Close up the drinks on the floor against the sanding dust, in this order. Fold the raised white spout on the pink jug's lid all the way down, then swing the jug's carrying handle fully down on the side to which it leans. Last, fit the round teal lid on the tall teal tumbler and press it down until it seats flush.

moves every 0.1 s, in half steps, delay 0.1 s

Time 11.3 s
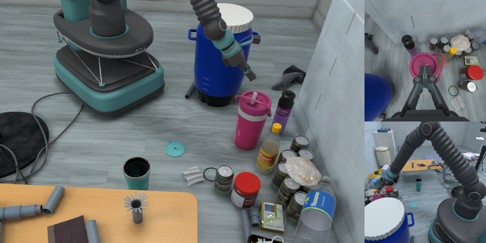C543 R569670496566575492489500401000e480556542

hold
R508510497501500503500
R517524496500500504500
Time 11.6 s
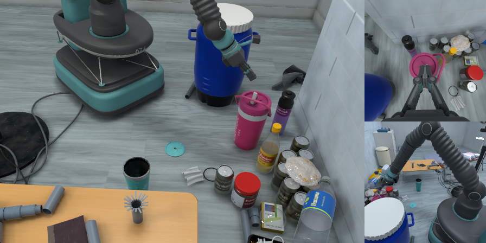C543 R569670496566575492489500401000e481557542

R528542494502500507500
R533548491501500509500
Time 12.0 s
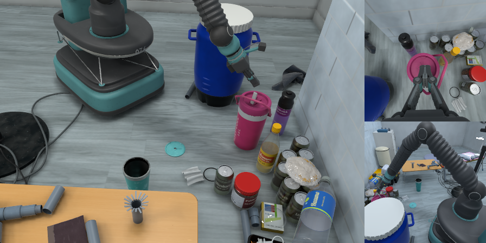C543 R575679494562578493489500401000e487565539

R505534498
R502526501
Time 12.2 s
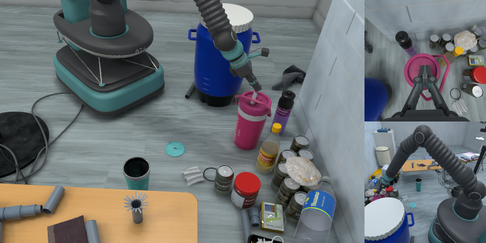C543 R576683494561579494489500401000e489568538

R504520506
R511522511
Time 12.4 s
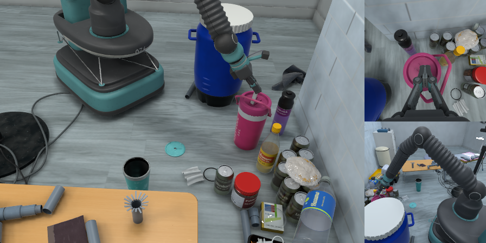C543 R576684494561579493489500401000e489568538

R519526518
R522532521
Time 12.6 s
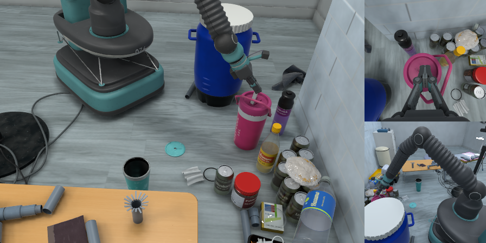C543 R577684495561579493489500401000e490568539

R522540521
R518546520
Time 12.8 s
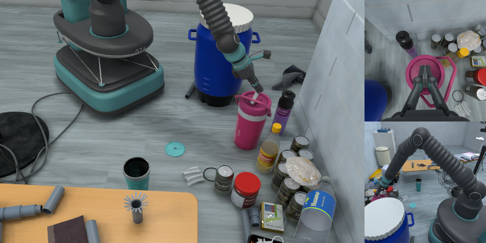C543 R580686497561579493489500401000e492570540

R512550513
R507546509
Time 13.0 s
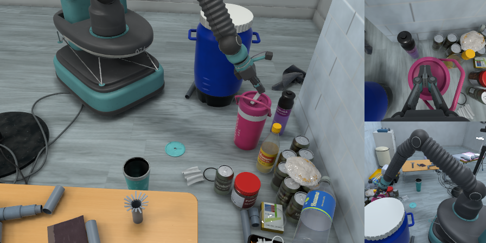C543 R582690499561579493489500401000e495573540

R501538503
R498530499
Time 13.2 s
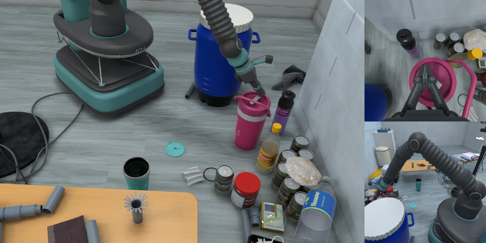C543 R583693500561579494489500401000e496575539

R496520499
R496518500
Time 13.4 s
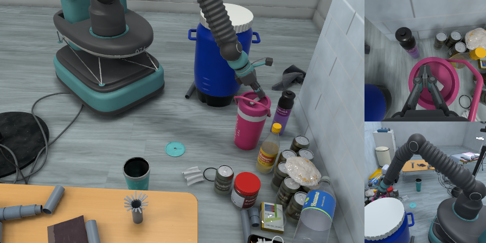C543 R584694500562578493489500401000e496575539

R494518500
R494518500
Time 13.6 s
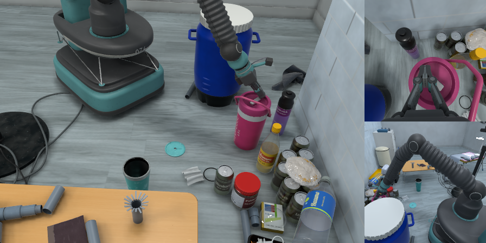C543 R584694500562578494489500401000e497576539

hold
hold
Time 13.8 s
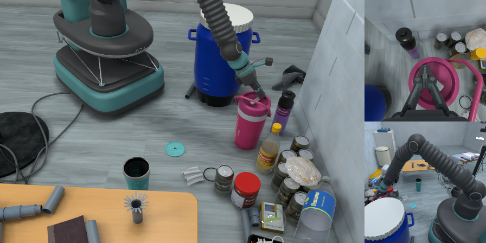C543 R584694500562578494489500401000e496576539

R496506499
R496490499
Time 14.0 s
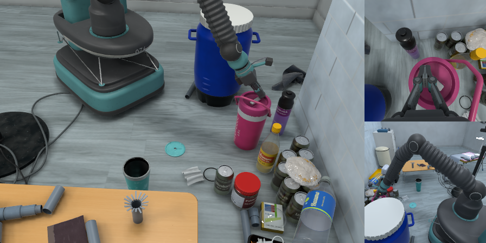C543 R584694500562578494489500401000e496575539

R490460494
R480432486
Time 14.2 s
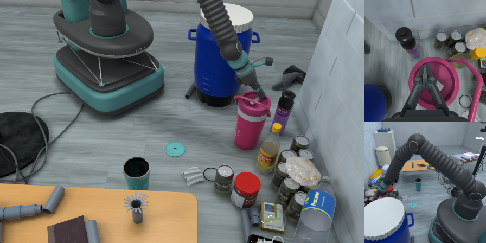C543 R583693500561579494489500401000e495573540

R461424472499498497500
R444436463500496496500
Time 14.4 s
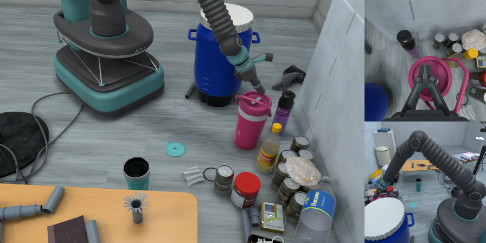C543 R581685498561579493489500401000e490567540

R430462454498492493500
R427492450499490491500
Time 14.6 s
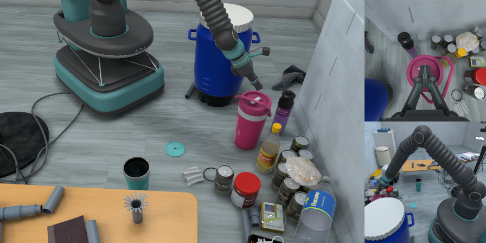C543 R574679494563578494491500400000e485563538

R442522456500494494500
R461538461501498496500
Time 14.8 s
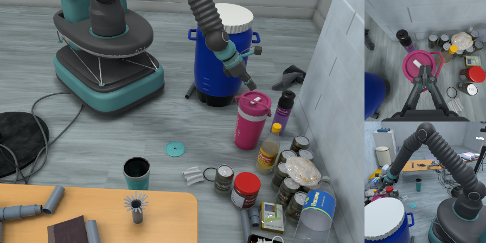C543 R566679488565575496494500400000e481564534

R474550462
R477556459
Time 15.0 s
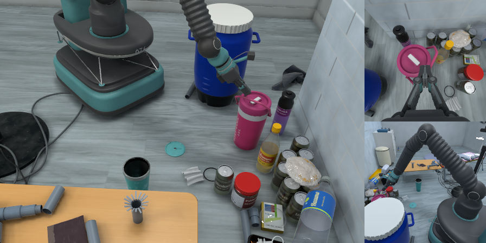C543 R563683485566575497495500400000e481567530

R482558463
R484562468
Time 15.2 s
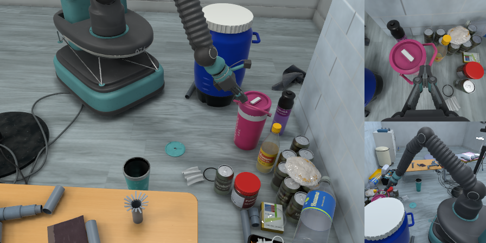C543 R561689481566575497495500400000e482572526

R486566475
R489568483
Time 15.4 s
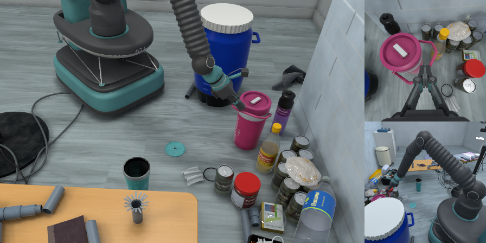C543 R559696477566575497495501400000e482577522

R494570493
R500570500
